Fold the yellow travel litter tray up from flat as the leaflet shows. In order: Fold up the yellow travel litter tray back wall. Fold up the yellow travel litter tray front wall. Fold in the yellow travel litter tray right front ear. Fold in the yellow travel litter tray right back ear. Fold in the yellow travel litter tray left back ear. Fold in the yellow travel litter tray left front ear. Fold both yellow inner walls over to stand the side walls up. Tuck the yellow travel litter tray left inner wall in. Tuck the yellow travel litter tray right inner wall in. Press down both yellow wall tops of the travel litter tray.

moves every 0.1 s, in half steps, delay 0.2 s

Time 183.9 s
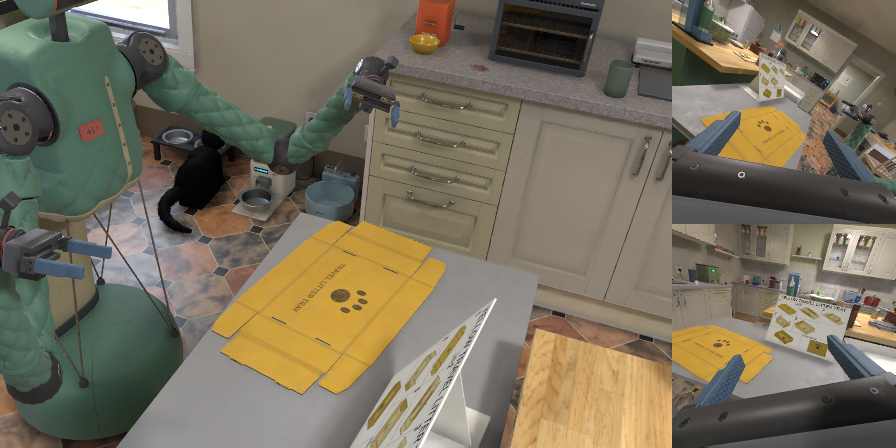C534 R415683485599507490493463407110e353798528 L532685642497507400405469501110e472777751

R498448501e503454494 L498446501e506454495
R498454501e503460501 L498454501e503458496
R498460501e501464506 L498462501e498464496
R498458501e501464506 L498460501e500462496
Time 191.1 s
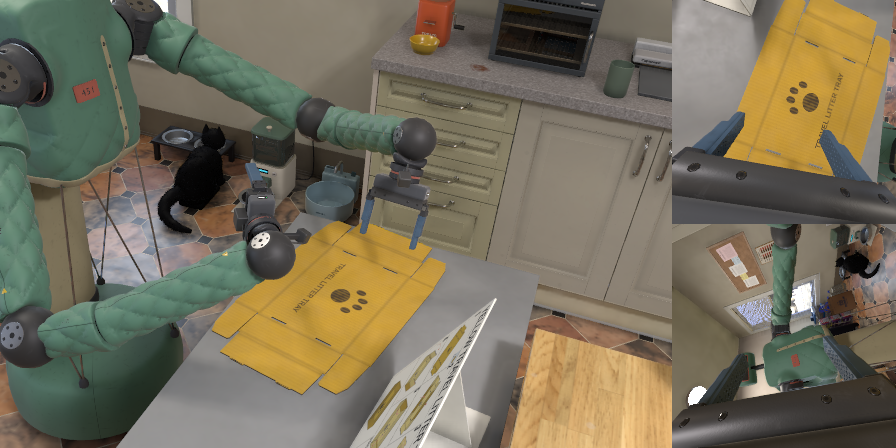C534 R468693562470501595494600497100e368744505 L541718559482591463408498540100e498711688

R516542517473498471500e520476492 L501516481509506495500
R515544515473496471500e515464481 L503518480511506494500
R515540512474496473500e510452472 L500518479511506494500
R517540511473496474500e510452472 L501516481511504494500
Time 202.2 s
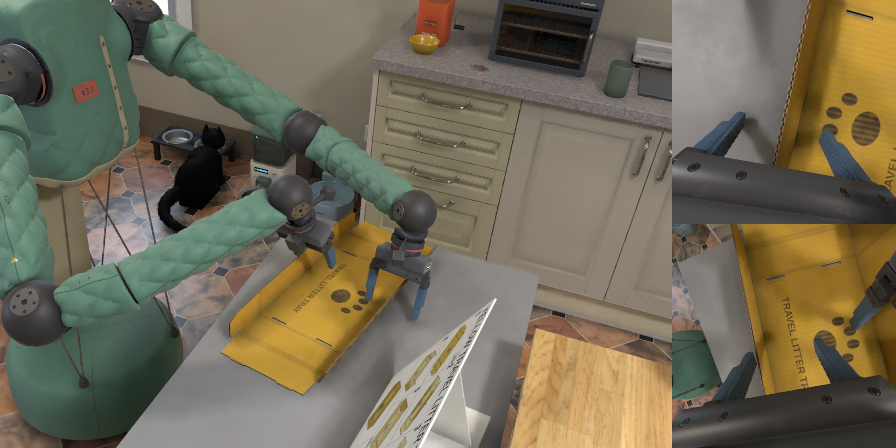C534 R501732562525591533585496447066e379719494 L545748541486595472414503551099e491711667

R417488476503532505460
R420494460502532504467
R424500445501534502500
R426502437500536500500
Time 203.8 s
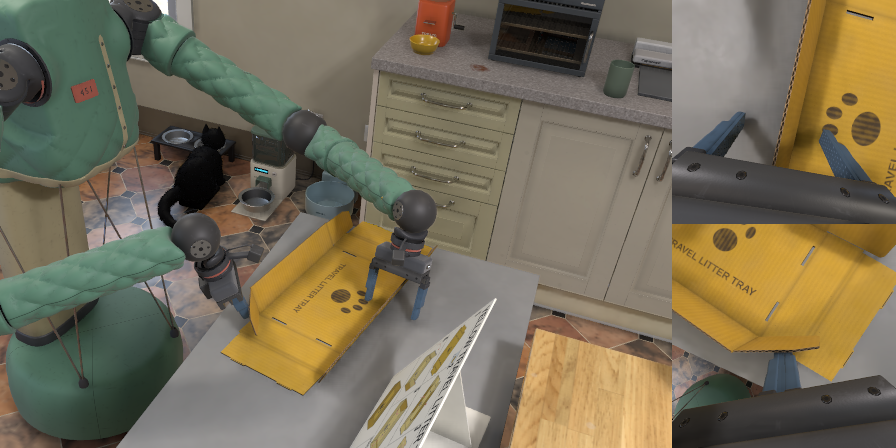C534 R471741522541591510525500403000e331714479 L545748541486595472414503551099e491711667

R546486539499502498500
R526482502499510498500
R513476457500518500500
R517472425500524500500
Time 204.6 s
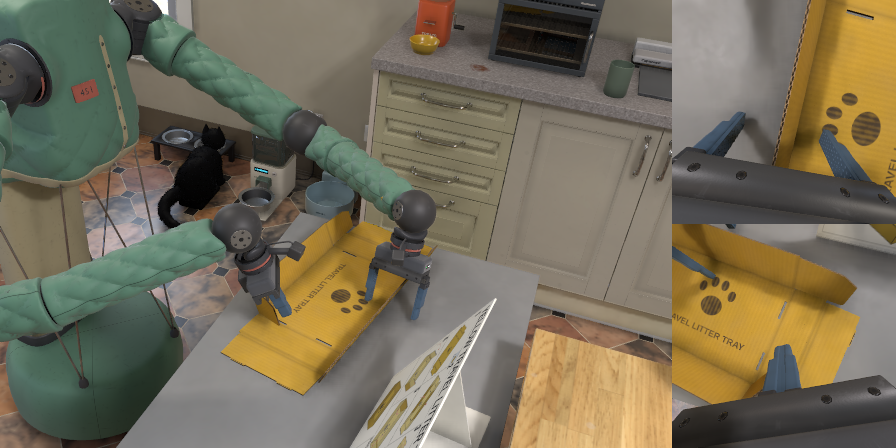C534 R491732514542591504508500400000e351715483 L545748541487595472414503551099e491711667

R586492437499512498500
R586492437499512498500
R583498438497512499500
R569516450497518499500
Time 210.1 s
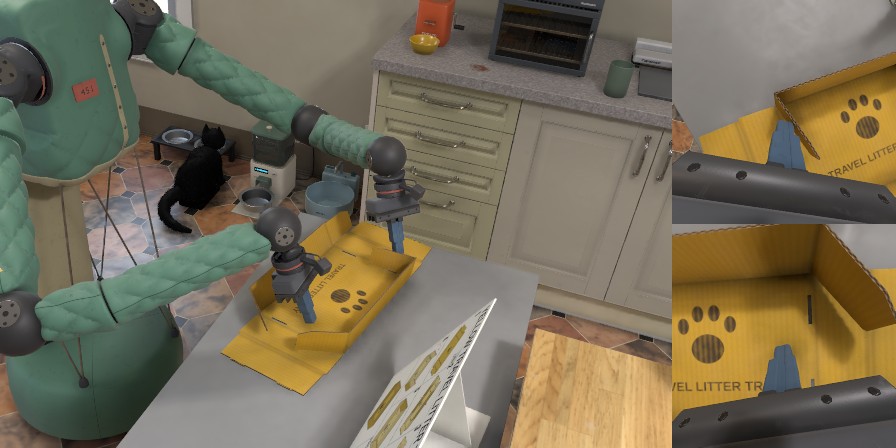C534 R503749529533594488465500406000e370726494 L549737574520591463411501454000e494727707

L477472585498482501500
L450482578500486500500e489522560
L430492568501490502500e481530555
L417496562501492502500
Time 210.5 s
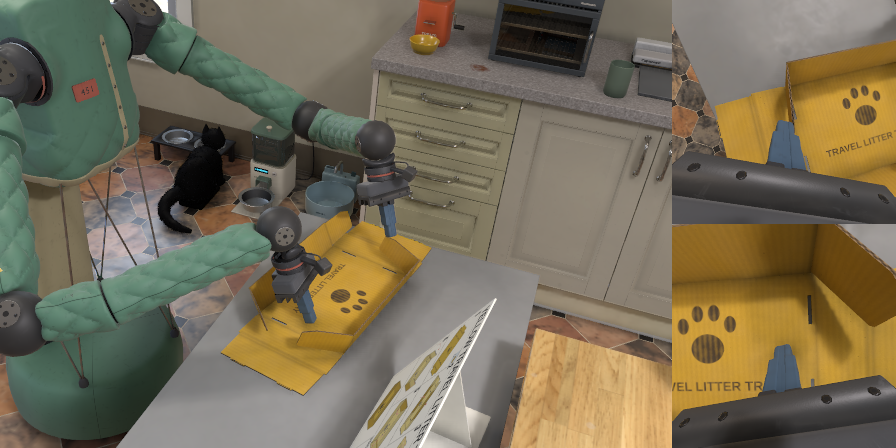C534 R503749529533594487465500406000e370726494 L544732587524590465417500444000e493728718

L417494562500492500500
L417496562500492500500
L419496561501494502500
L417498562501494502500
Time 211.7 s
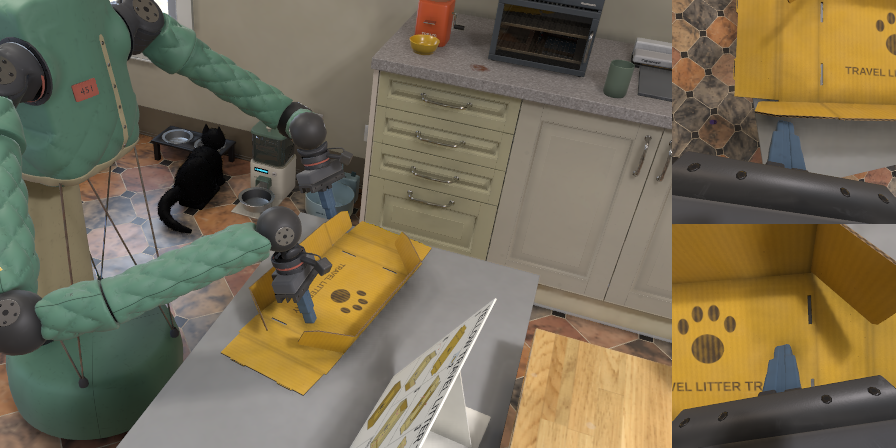C534 R503749529533594487465500406000e370726494 L514743613532590472434500425000e481742742

L520472417e520486408
L498482422
L488490439500500500500
L507496471504496503500
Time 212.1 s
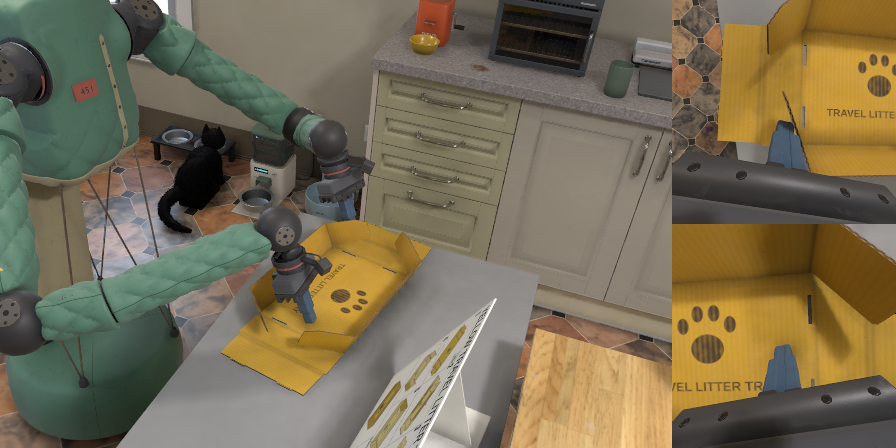C534 R503749529532594487465500406000e370726494 L524738597532591472435500424000e487739725

R500518504 L534500496506494508500e521468480
R500500504 L552506509509492513500e529450491
R497478499501500502500 L561506513510490515500e523458483
R483468477503506505500 L559504519511490517500
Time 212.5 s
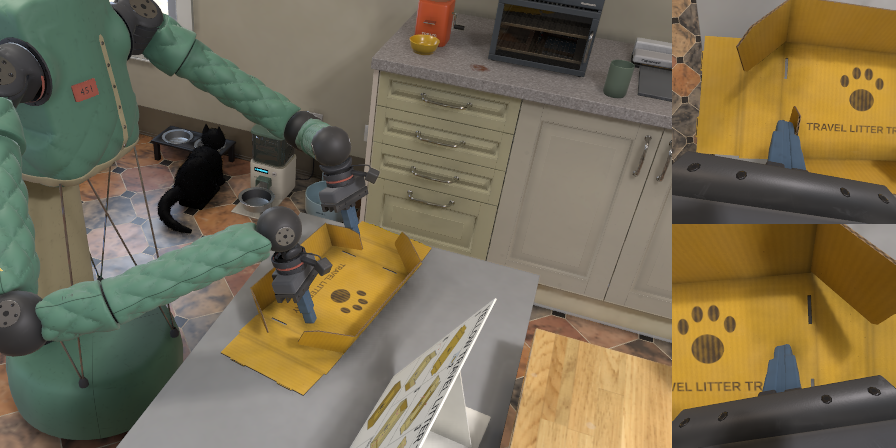C534 R503749529532594487465500406000e370726494 L527737589530592476437500422000e490735716

R467468450504510507500 L555504528511492517500
R457474432504512512500 L546502544512496514500
R452478421505512513500e476486483 L537508557511498512500
R452486421508508516500 L535510563509498513500e515470528
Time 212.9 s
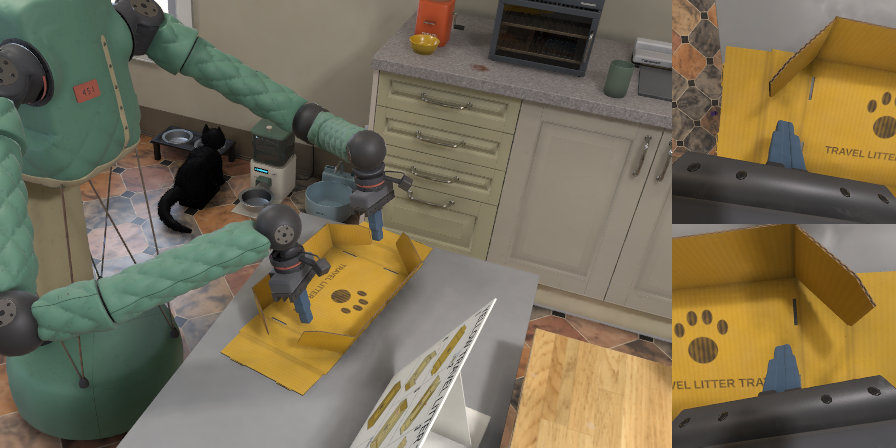C534 R500745523528595488461500408000e368723491 L540739592519597486443499418000e494727714

R451498420510506519500 L535512563507498514500e517464532
R449500420508504520500 L533508559508500511500e516464526
R449504425508500520500 L525510552508500511500e516462521
R455504431509500518500 L524508546507500510500e513466516
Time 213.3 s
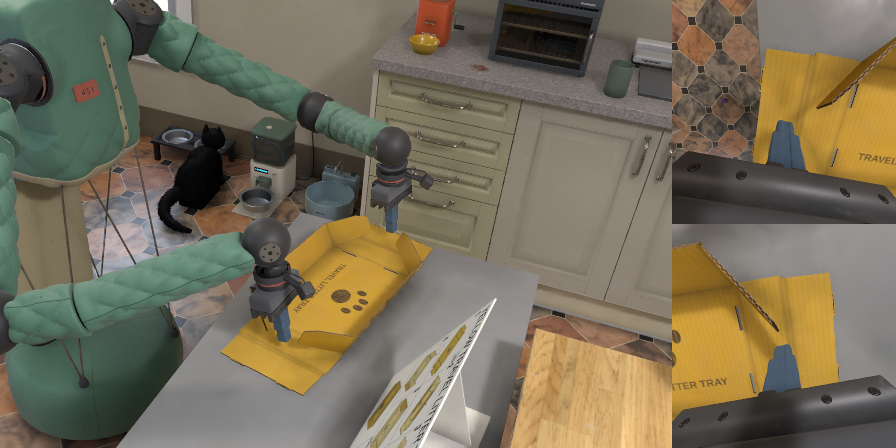C534 R490742505516598492455500411000e360719487 L549742605509599494444500417000e497721721

R464504444507502514500 L519510535505500509500
R473512462503500510500 L510516524
R483516477501500506500 L506518515501500502500
R494512492 L502510508
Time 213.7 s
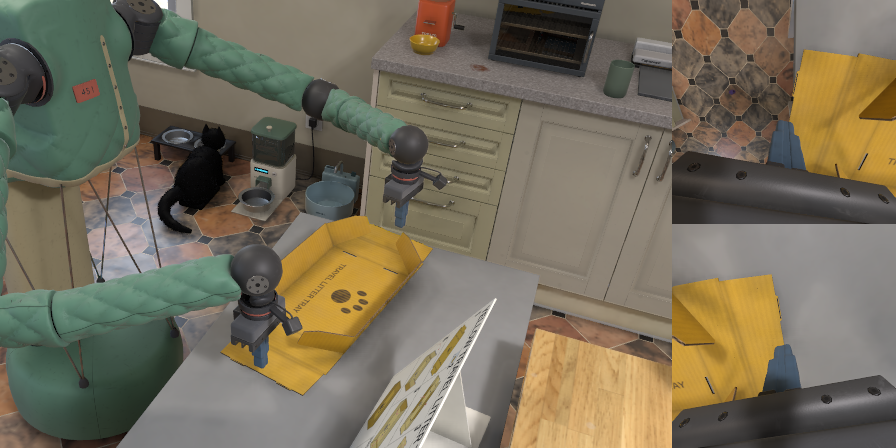C534 R481744492504600498454500411000e355715483 L553744613502600499444500417000e499715727

hold
R500496504500500500500
hold
R499500503 L498500501
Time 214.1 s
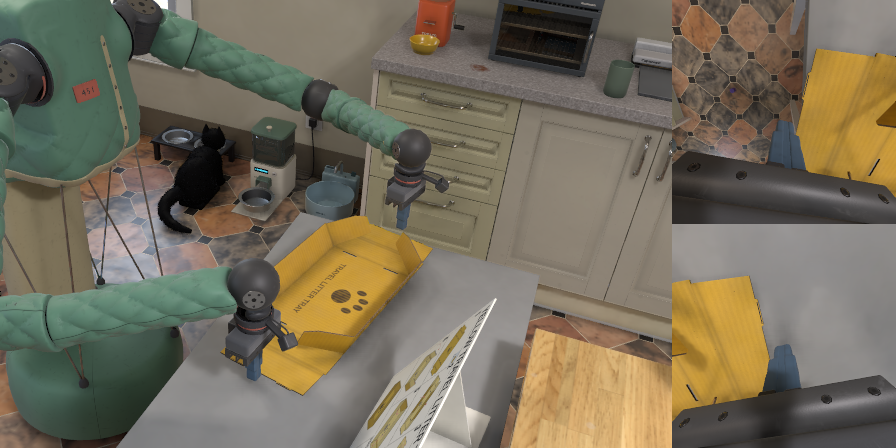C534 R478747487500600500454499411000e354715483 L555747616500600500444500417000e499715728

R503512505 L501512497
R508522511 L504524495501500502500
R517518523502500499500 L503518496
R518504531
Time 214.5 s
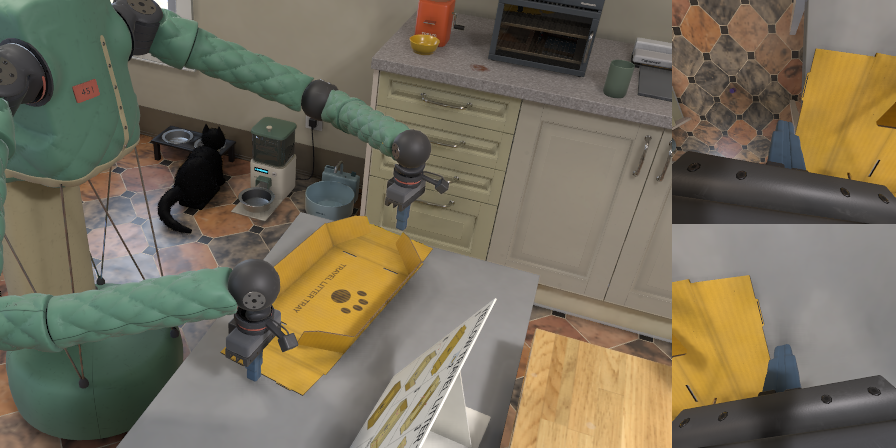C534 R478747487500600500454500411000e354715483 L555747616500600500444500417000e498716727

R516500530
R508500520498500496500 L500498504498500496500
R506498515493500486500 L497496499491500487500
R504496512488500473500 L496494497483500475500
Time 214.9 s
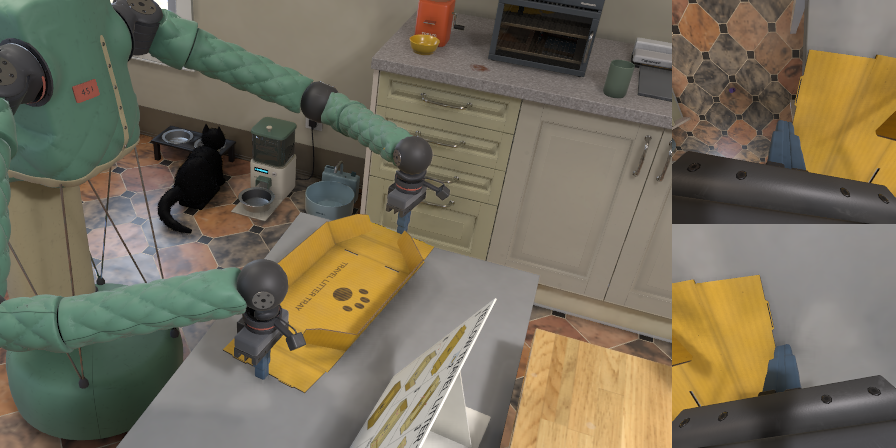C534 R482750491500600500454500411000e357717485 L555751615500600500444500417000e498716726

R503496510485500467500 L495492496478500471500
R500494509484500465500 L495492496477500469500
R500492509484502465500 L495488494477496469500
R502488508487506466500 L493486495476494472500
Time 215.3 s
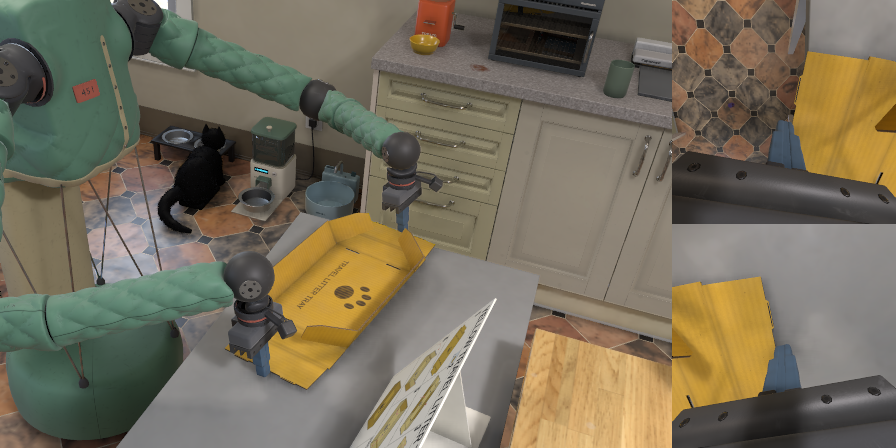C534 R482750492515598490453499412000e350718483 L556750616515598491445501417000e496719734

R503480510503512471500 L492482493473488487500
R504476512518514475500 L492478493471486504500
R504470512528510476500 L493470490466490513500
R506466515532504479500 L488466486464498517500
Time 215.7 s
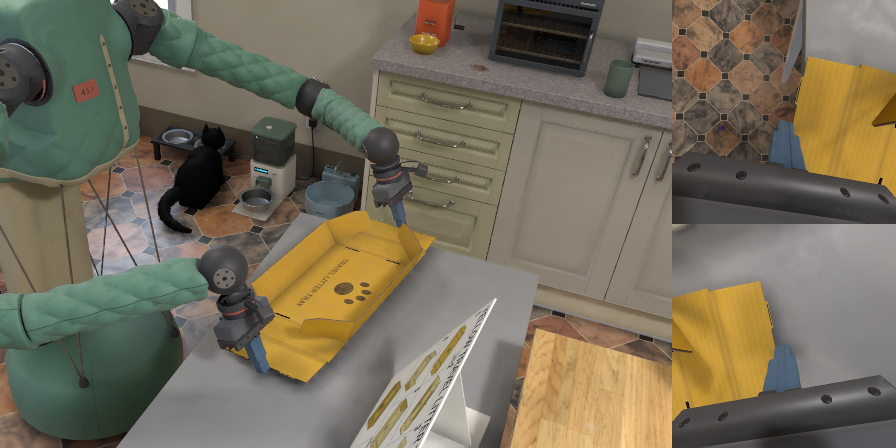C534 R482748492536591481448503415000e339719482 L556748616534591478450497413000e493723744

R512460523532500479500 L484460479464500517500
R518458534529500478500 L481460472466500518500
R521460541525500483500 L475462461473500514500
R524464546520498487540 L471466459479502511540
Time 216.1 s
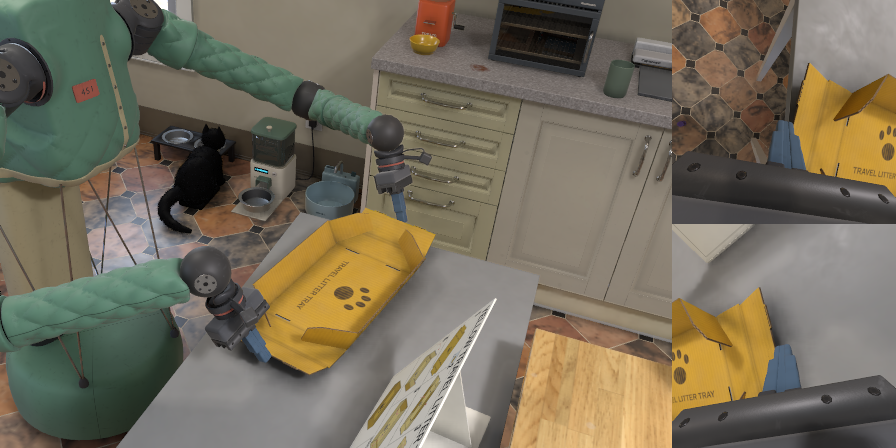C534 R483741494550587499446529421000e333720482 L555741613525587457456471415000e490727748

R519468535512496493540 L478470466489504508540
R511470521506494499540 L485472481496506505540
R505478513503496501540 L491480491499504503536
R500490509500498500527
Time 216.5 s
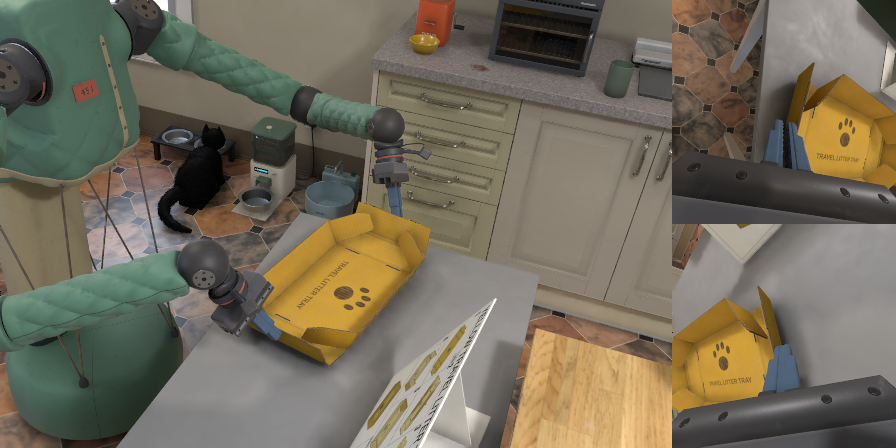C534 R488734502557581511450545426003e335723483 L550734606517582445458455421016e489729745

hold
hold
hold
hold
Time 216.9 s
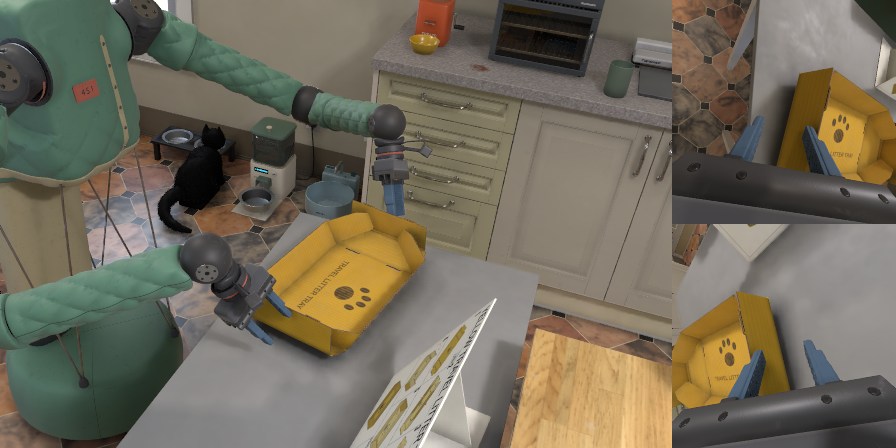C534 R488731503557581513452545425052e336722483 L549732605516582444457455422052e490728744

R518496534501498502500 L480496470501504502500
R538498564502494504500 L461498439501506502500
R545510573 L457510427501506502500
R541520569499496503500 L460522433503504501500
R544514576489496510500 L454516425513504495500
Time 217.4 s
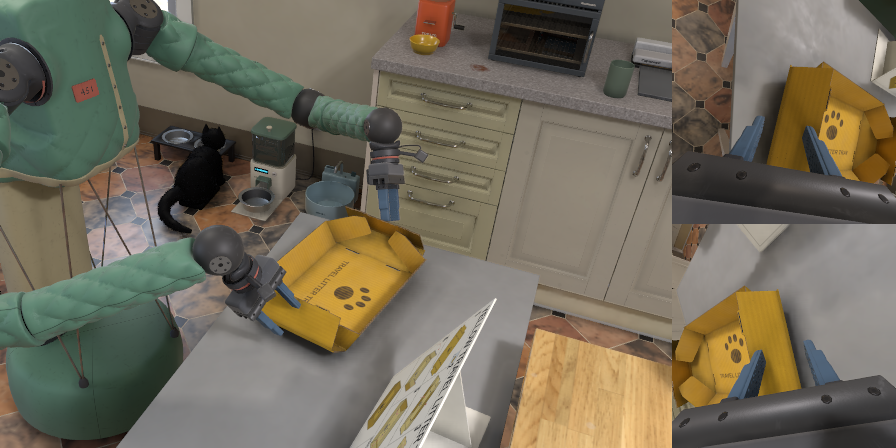C534 R493731511555582515453546425052e342724485 L545731597513582444456455423052e491728738

R545502578477496517493 L451506424526504489493
R530508552469498518500 L468510451532502483500
R508520519467500519500 L488522486533500481500e514476445
R496534500466500522500 L500538504533500481500e508484460
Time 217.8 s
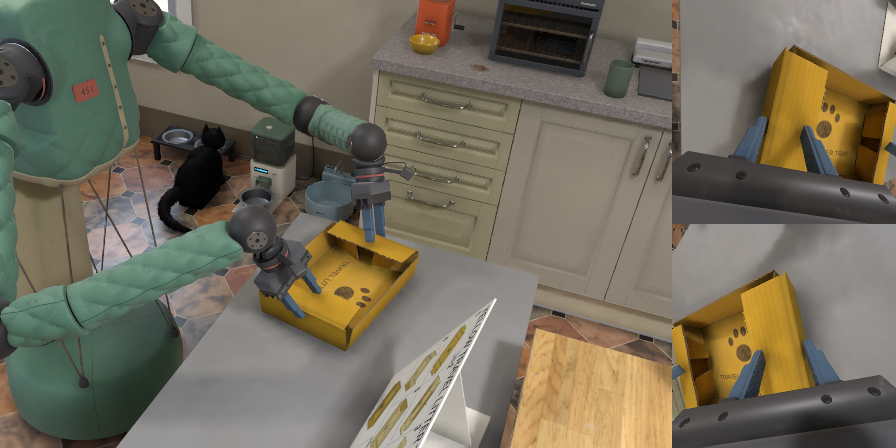C534 R502734525550586510452537420052e358726490 L537734583515586452452464420046e494727724

R494550497468500521500 L501556506534500482500
R494556492475500517500 L504558507527500486500
R492544489483500511500 L504544512518500491500
R491526491489500506500 L504526516511500494500
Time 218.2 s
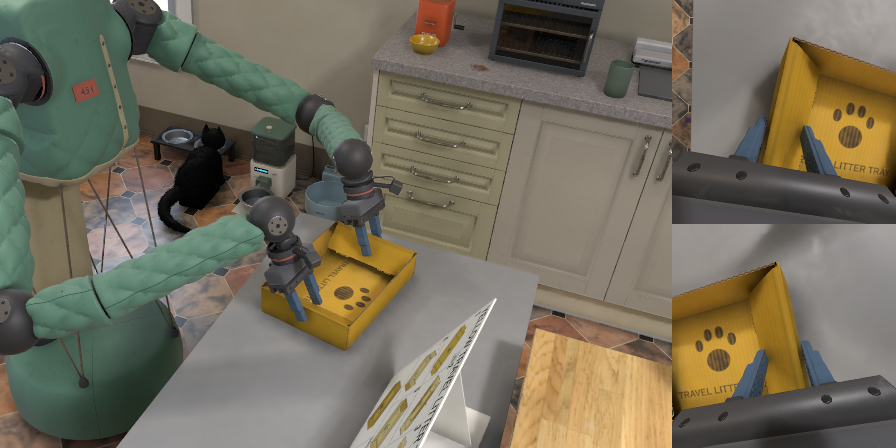C534 R502742526536592486449507415045e368723491 L536742581529593476449493414045e496722715

R492510493495500503461 L503510514504500498461
R492500493498500501500 L503500514
R492498493 L504498512
R493494490 L506496511
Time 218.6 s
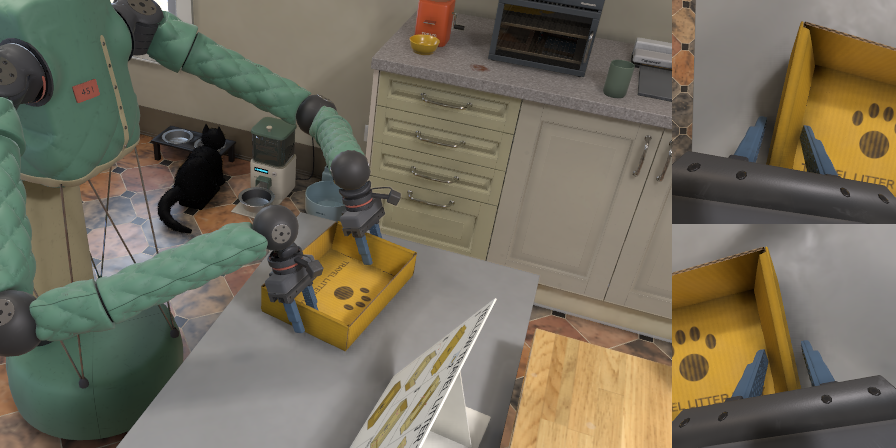C534 R501747524532593481449500414044e368723491 L537747583532593481449500414036e496722715

hold
L502498508504500495500
R497498499
hold
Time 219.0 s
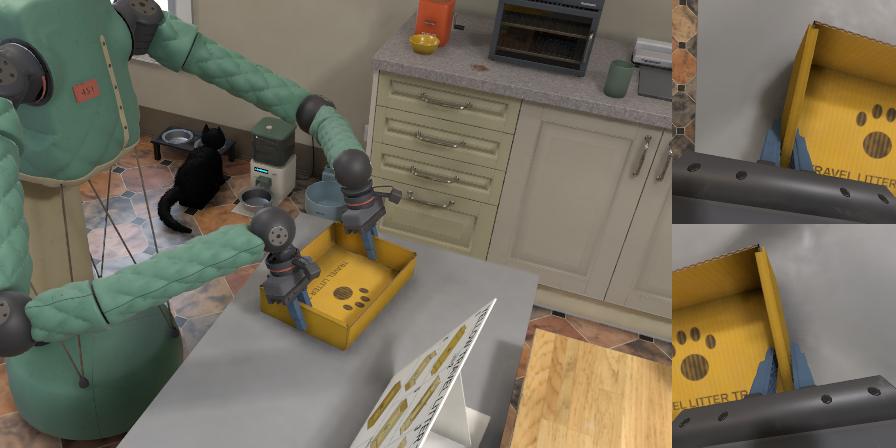C534 R501746523533593483449503414017e367723491 L538747585531593480449499414009e496722717

L499498503502500499497
hold
hold
R497496499505500497500
R497496499513500491500
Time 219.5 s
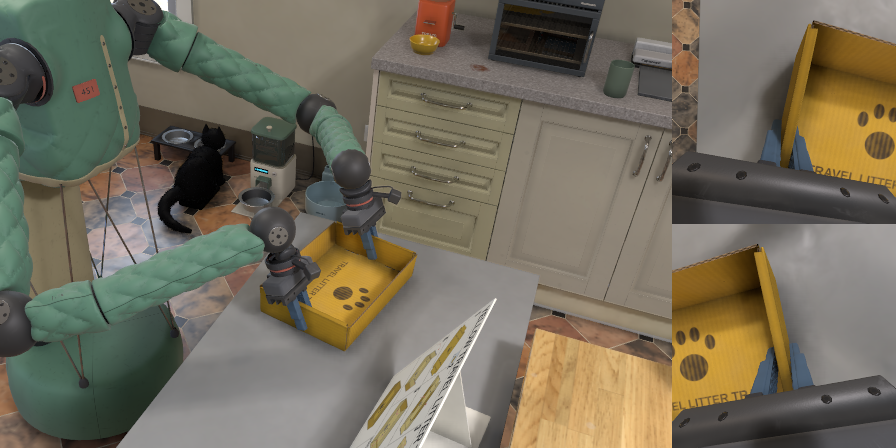C534 R501747523533593483449502414016e367723491 L538747585532593481449500414009e496722716

R497496499511500492500
hold
R502496504496500502500
R502496504486500507500
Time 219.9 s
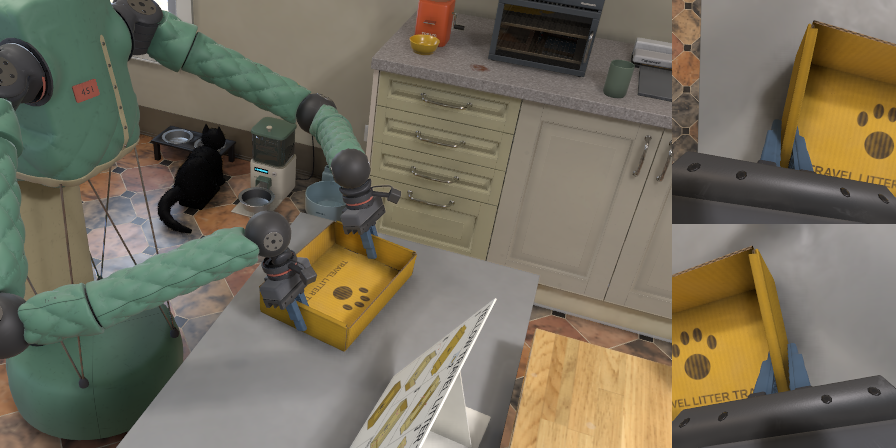C534 R500747523536592487449508415012e364724490 L537747585532593482449501414009e496721716

R500496504489500506500
R497496504495500503500
hold
hold
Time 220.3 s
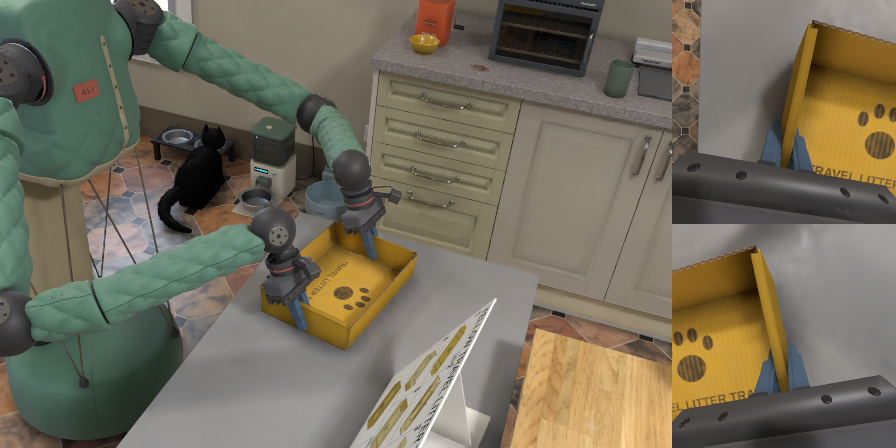C534 R501747523533593482448501414010e367723491 L538747585532593481449500414009e496722716

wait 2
R500514504 L498514501
R500530504 L498528501
R500534504 L499534503
R500534504499500503512 L498534501500500500513
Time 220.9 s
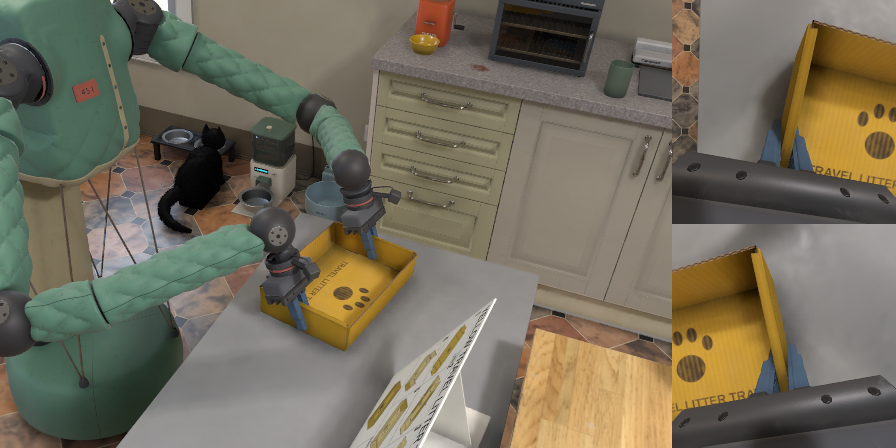C534 R500747523533593481448501414010e367723491 L538747585532593481449500414009e496722716

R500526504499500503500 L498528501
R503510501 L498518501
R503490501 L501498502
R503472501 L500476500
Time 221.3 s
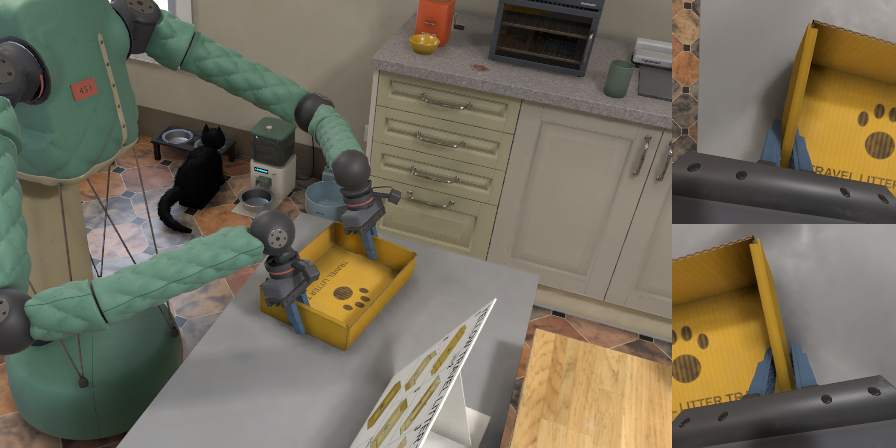C534 R500749523532593481449500414021e367724491 L538747585532593481449500414009e496722716

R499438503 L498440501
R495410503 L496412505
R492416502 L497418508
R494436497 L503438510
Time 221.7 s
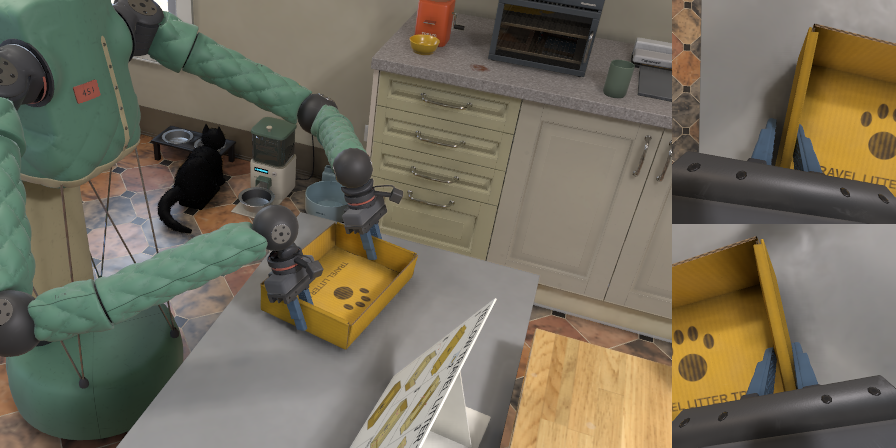C534 R501743523532593481449500414022e368722491 L538744584532593482449500414022e497720716

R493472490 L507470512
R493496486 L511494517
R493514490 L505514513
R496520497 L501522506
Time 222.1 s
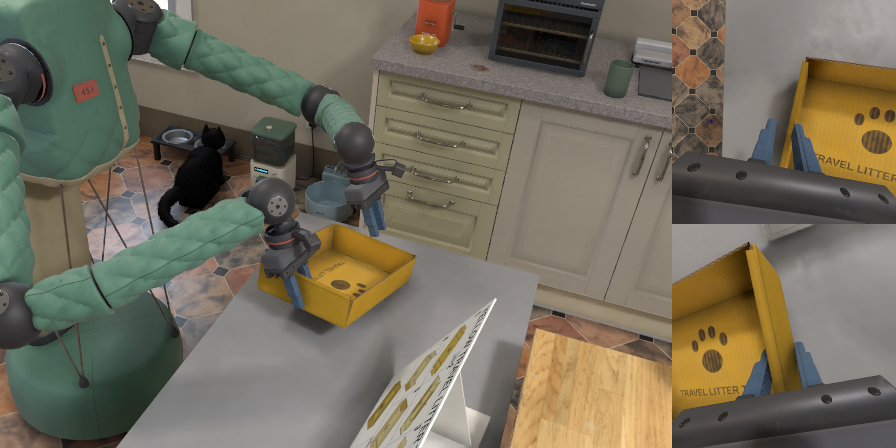C534 R499730521532593481449500414024e369716489 L538731586532593481449500414022e500714716

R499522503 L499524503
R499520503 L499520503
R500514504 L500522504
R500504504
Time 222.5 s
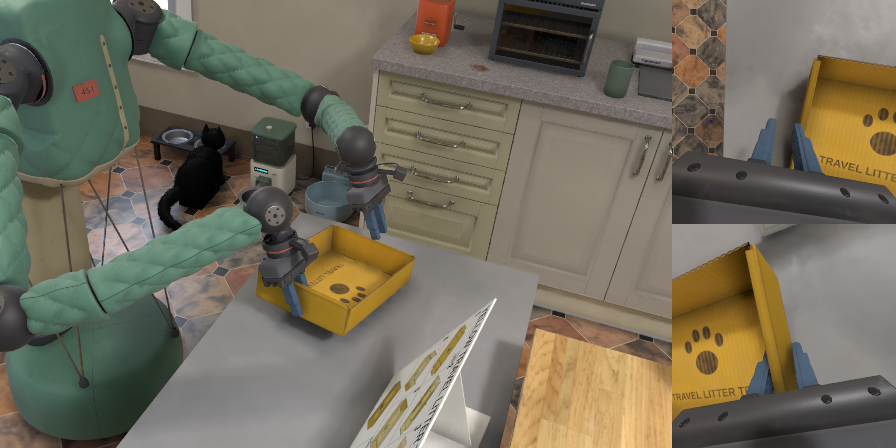C534 R499734520532593481448500414023e367718488 L539734587532593481449500414022e499716718

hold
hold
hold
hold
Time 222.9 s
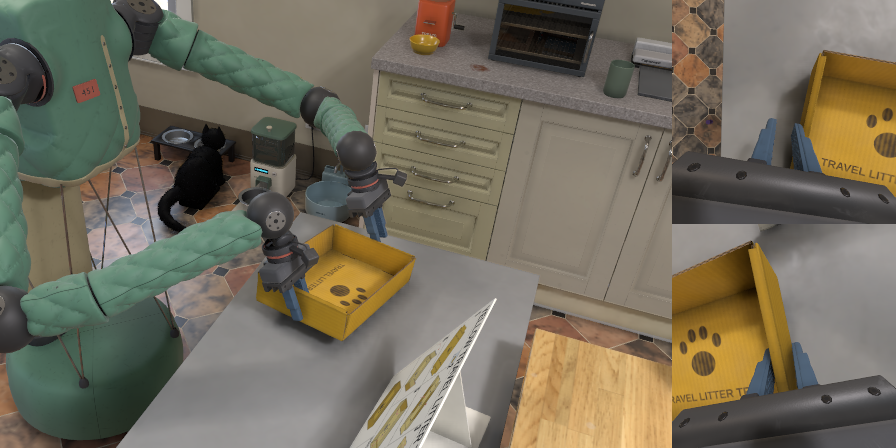C534 R499737520532593481448500414022e367718489 L540737587532593481449500414022e499717718

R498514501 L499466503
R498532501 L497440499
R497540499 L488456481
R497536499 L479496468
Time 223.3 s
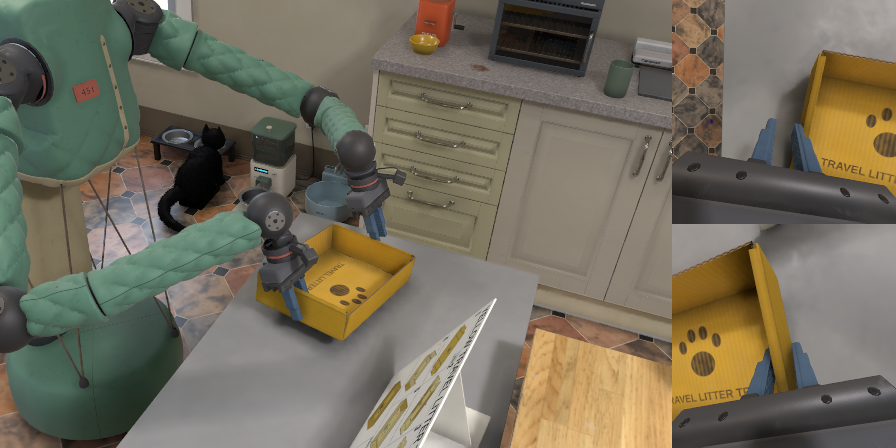C534 R499738520532593481448500414022e366719489 L539735587532593482449501414022e499716718

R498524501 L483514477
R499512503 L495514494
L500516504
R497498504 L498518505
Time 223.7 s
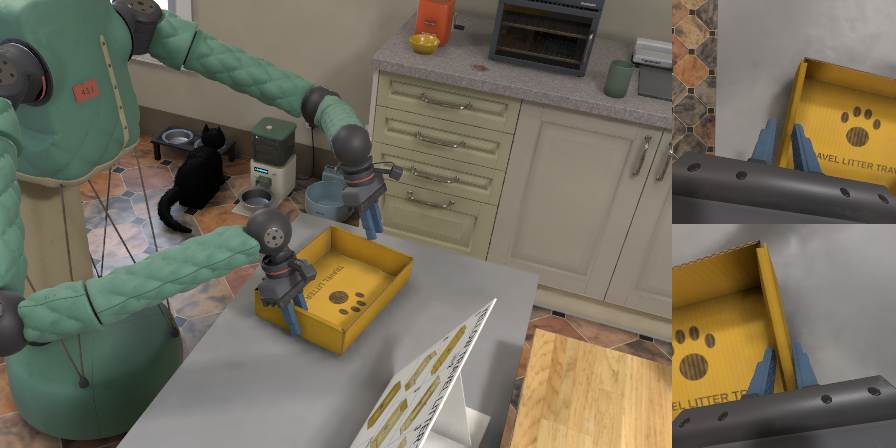C534 R498746519532593481448500414022e364722489 L536731582532593482449501414022e500714713

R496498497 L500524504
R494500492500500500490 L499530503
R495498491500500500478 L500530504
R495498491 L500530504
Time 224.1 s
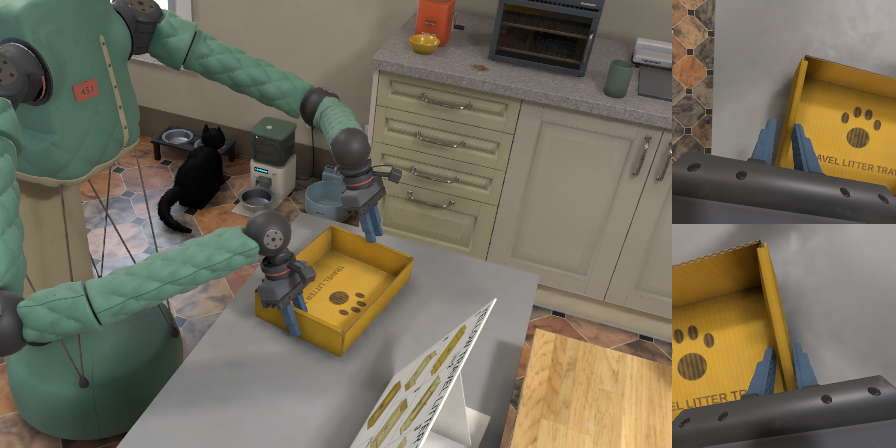C534 R498747519532593481449500414022e364722489 L536733582533593480449500414022e499715713

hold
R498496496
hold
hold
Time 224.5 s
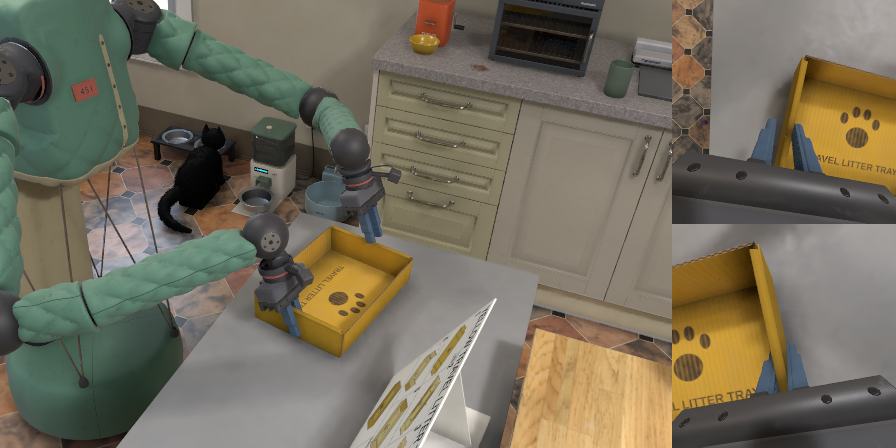C534 R497747518532593481449500414009e363722489 L536733582532592479449499414022e499716713

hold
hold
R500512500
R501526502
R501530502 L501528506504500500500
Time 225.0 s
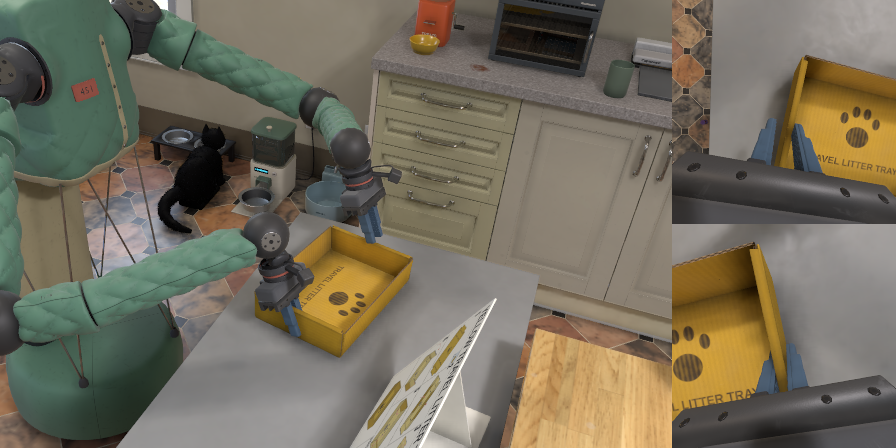C534 R497747518532593481449500414009e363722489 L536733582532592479449499414022e499716713

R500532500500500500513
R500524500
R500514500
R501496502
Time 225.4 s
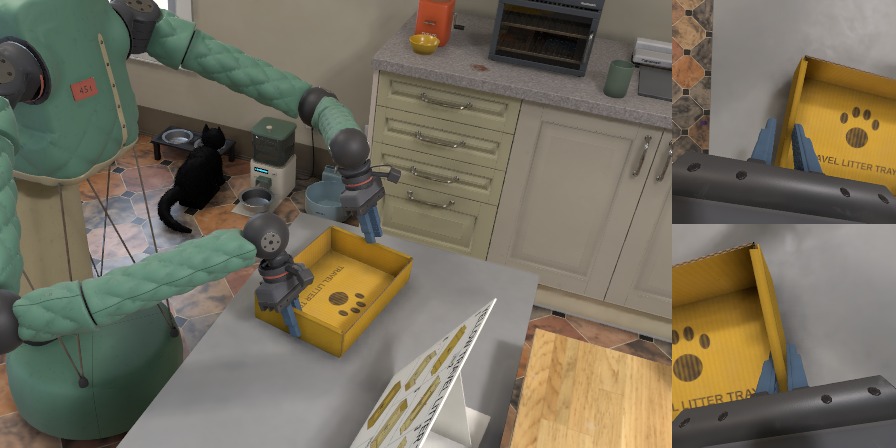C534 R497747518532593481449500414009e363722489 L536733582533592479449499414022e499716713

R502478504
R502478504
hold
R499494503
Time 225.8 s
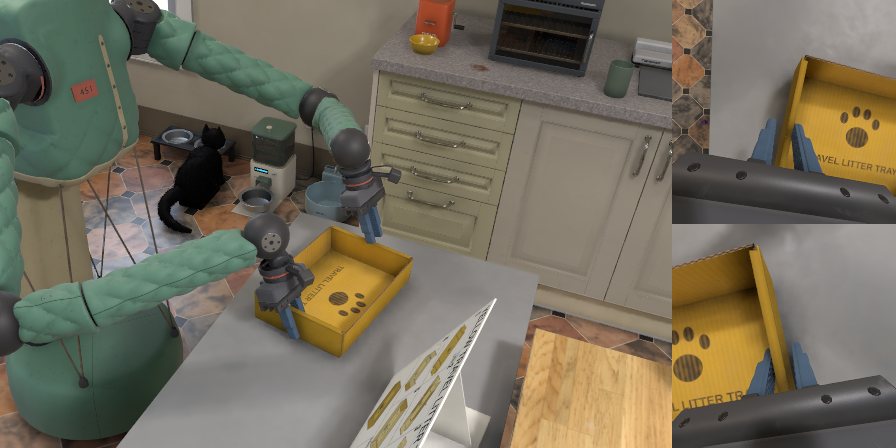C534 R497747518532593481449500414022e363722489 L536733582532592479449499414022e499716713

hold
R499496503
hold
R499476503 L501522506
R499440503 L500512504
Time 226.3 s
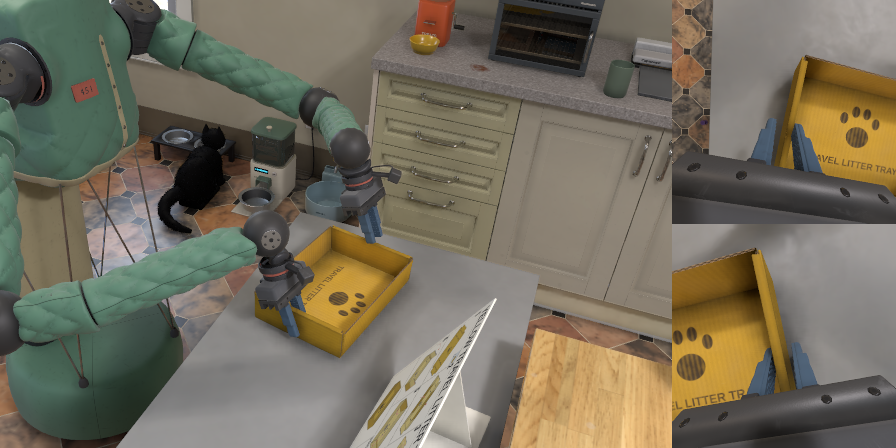C534 R497746518532593481449500414022e363722489 L536733582532592479449499414022e499716714

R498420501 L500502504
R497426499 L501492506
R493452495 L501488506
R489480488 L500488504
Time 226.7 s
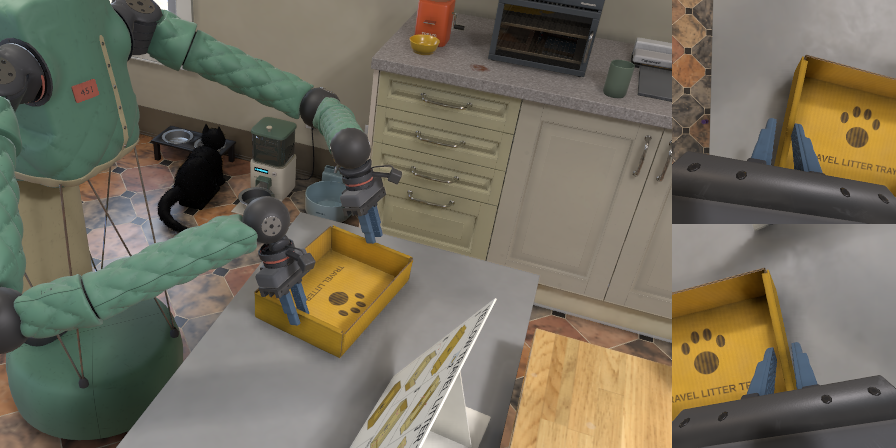C534 R498736518532593481449500414022e365718488 L536733582532593480449499414022e499716713

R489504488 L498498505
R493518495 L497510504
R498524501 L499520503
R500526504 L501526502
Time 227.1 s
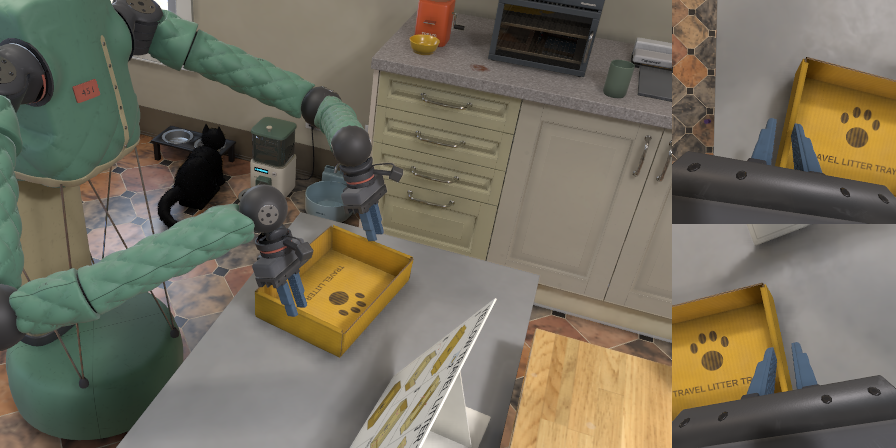C534 R496731515532593481449500414022e364716486 L537732583532593481449500414022e499715713

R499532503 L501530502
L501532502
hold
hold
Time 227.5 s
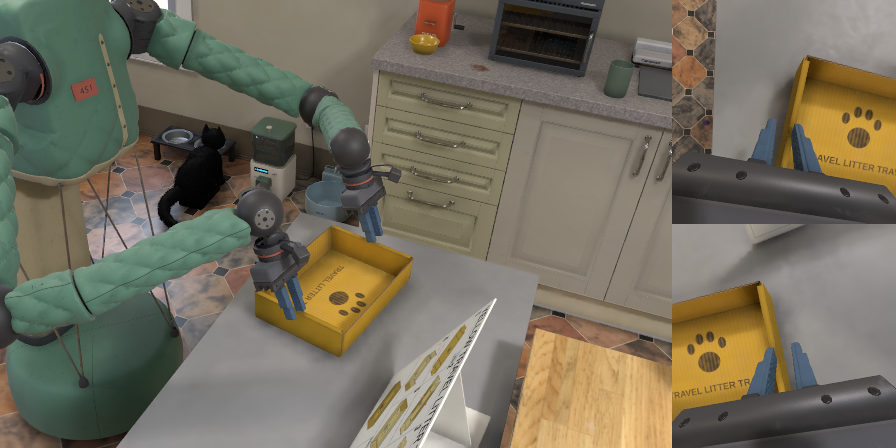C534 R496733515534592481448501414022e363716486 L537733583533592480449500414022e499715714

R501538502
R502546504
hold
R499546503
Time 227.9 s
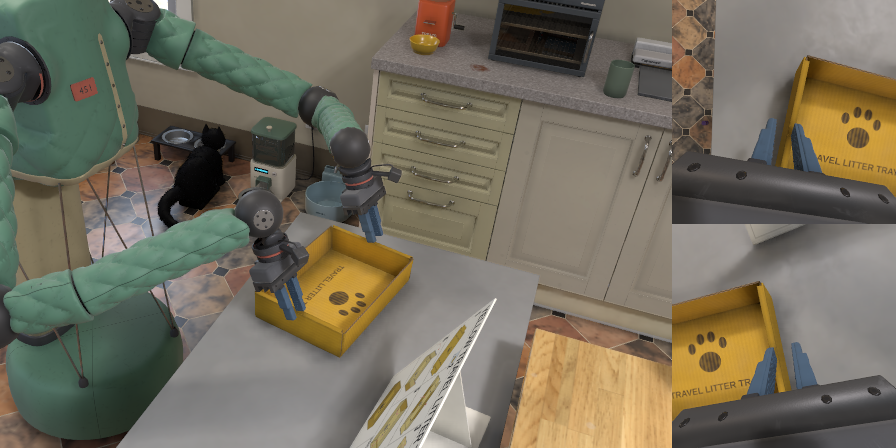C534 R496733515535592481448502414021e362717487 L537733583533592479449499414022e499716714

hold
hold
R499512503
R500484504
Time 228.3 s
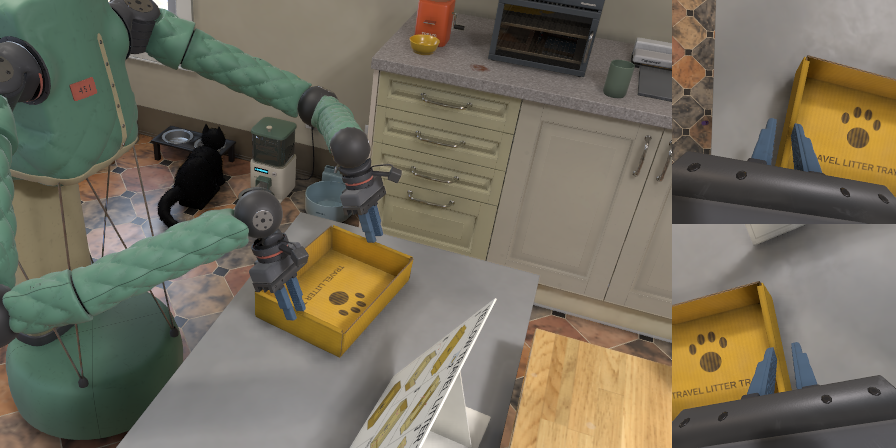C534 R496733515535592481448503414021e362717487 L537733583533592479449499414022e499716714

R507478514
R512486523
R506516520
R500542509
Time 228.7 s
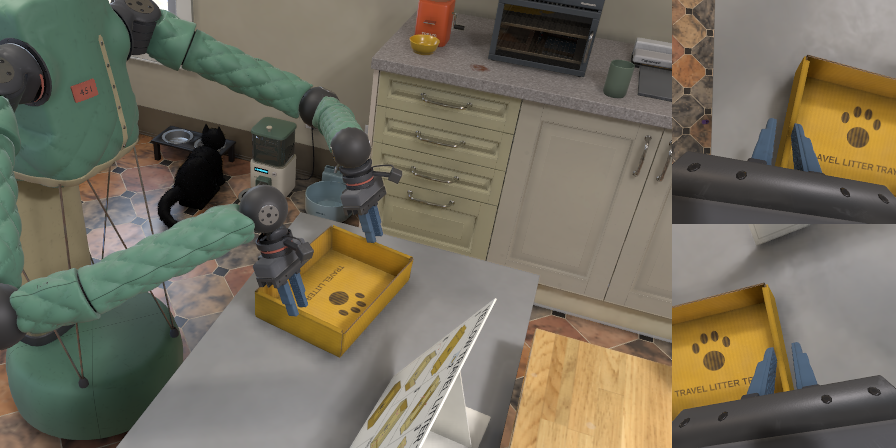C534 R497731517533593481449501414022e365716487 L536733583532593480449499414022e499716714

R498564501
R500570500
R499546503
R499516503
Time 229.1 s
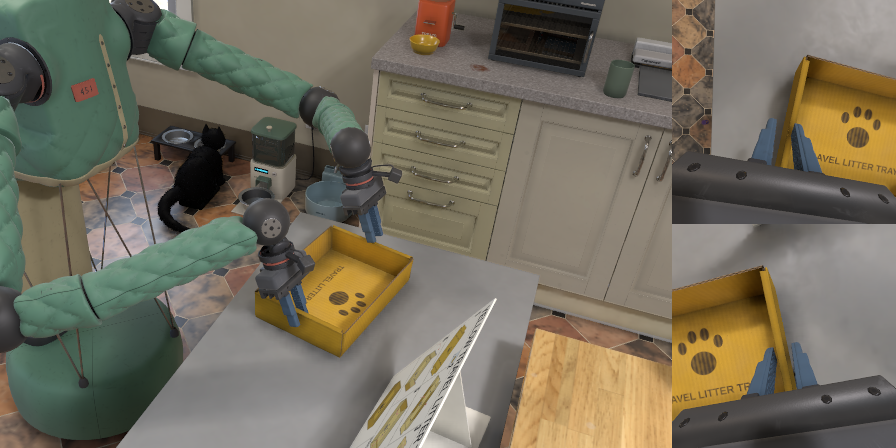C534 R497742518532593481449500414022e365719488 L536733583532592480449499414022e499716714

R500500500
R500498500500500500484
R499498503
hold
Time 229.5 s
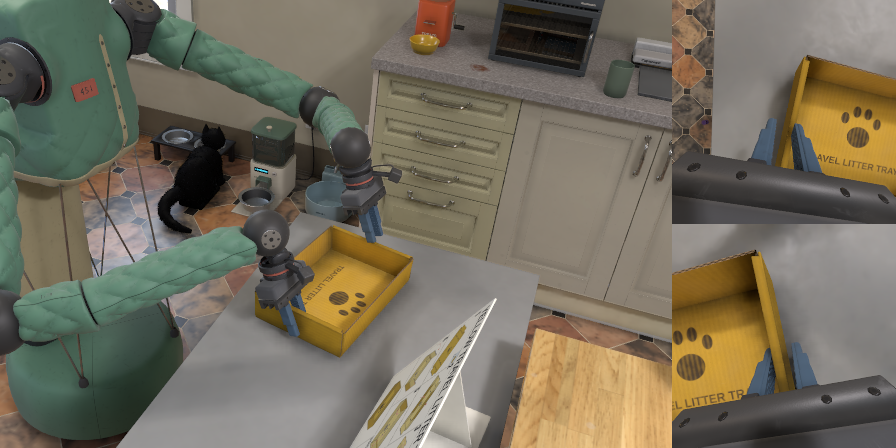C534 R497746518532593481449500414022e363722489 L536733583532592480449499414022e499716714

hold
R498500501
R497510499495500503500
R495522496491500505504
